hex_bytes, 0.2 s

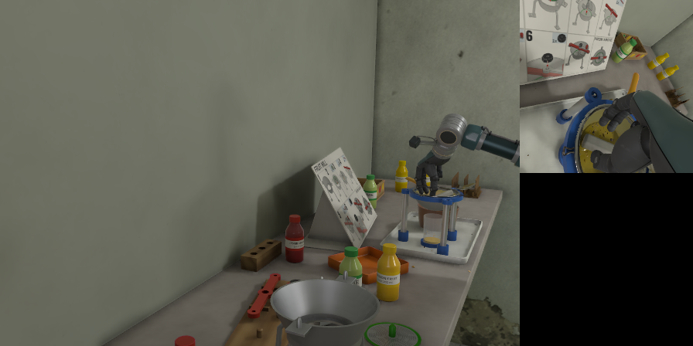R 505 368 1505, 6 100 -1, -19 2 98, 35, tips 15 22 124, 23 71 125, 6 72 125, -10 40 66, -21 39 59. Base. Camera 540, 0 20 98, 100 1 0

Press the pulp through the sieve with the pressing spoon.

7798158238806A77DCA38800800800800800800800800800800800800800800800800800800
